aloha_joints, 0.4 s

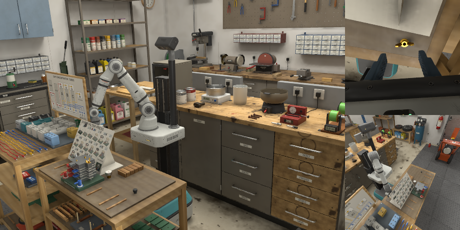R joints 31 27 129 -1 25 -45, 380 -207 105, -1 1 -100, 25 -97 -1, 60. Torso joints 473. Base. Camera 1620 1737 954, -70 -65 -29, -67 74 -5
[0.546, 0.472, 2.253, -0.019, 0.440, -0.778, 0.55, 0.473, 0.000, 0.000, 0.000]

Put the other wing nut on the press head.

[0.552, 0.516, 2.249, -0.021, 0.399, -0.798, 0.55, 0.473, 0.000, 0.000, 0.000]
